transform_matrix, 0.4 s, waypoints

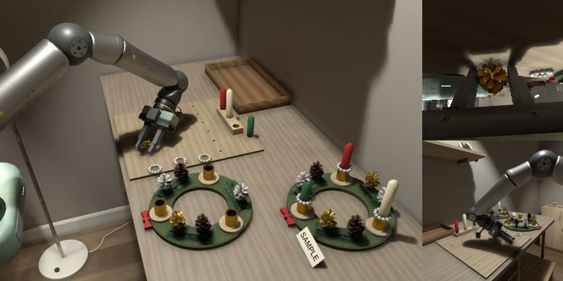R 490 163 912, -60 -50 -63, 64 -76 0, 38. Camera 387 -767 1572, 26 78 -57, 94 -33 -1
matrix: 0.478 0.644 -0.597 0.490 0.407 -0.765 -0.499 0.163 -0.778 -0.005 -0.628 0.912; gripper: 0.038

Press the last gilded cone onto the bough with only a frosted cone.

matrix: 0.502 0.634 -0.588 0.493 0.390 -0.773 -0.500 0.160 -0.772 0.021 -0.635 0.923; gripper: 0.024
